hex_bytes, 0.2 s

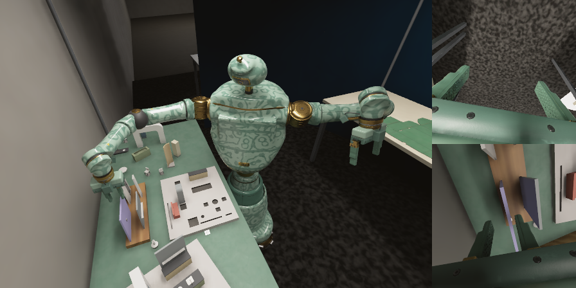R -445 695 553, -1 100 0, 95 0 30, 36. L 525 541 584, 11 97 -23, 91 0 42, 110. Base. Camera 908, -3 62 79, 100 5 0

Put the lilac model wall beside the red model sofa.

7D881D9647F27FD7F2ABA800800800800800800000800800800
